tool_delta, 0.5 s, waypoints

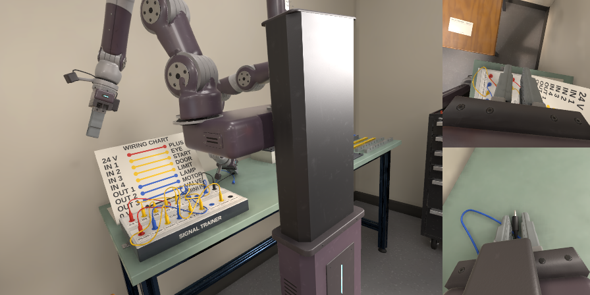R 20 400 1197, 31 67 67, 90 1 -44, 20. L -383 63 678, -35 90 -24, -58 0 82, 18. Base. Camera 1240, -3 22 98, 99 12 0

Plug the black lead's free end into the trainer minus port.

R502497500491491508501 L500501500500500500500 B500500500
